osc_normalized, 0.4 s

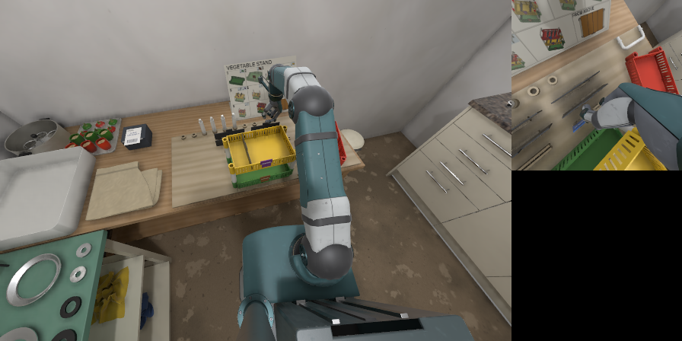R 686 75 151, -25 55 -80, 32 -73 -60, 0, tips 42 53 113, 21 42 64, 5 41 112. Base. Head -4 58. Camera 9 169 766, 53 -3 -84, -6 -100 0

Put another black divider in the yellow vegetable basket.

[0.158, -0.100, -0.306, 0.000, -0.003, -0.299, 1.00, 0.000, 0.000, 0.000, 0.000, 0.000, 0.000, 0.000, 0.000, 0.000, 0.000, 0.000, 0.000, 0.000, 0.000]
